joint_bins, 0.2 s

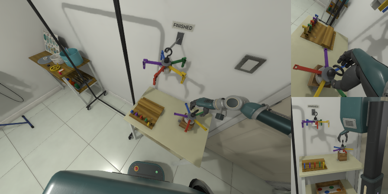R joints 73 77 -97 102 103 -36 -37, 475 -286 219, -2 -1 -100, 64 77 -2, 51, tips 15 14 125, 21 80 125, 4 80 125, -12 80 122, -28 82 109. Torso joints 841. Base. Camera 126 4 788, 60 8 -80, 13 -99 0

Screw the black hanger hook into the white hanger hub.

150 132 101 144 68 143 221 136 128 128 128 128 128 128 128 128 128 128 128 128 128 128 128 127 128 128 128
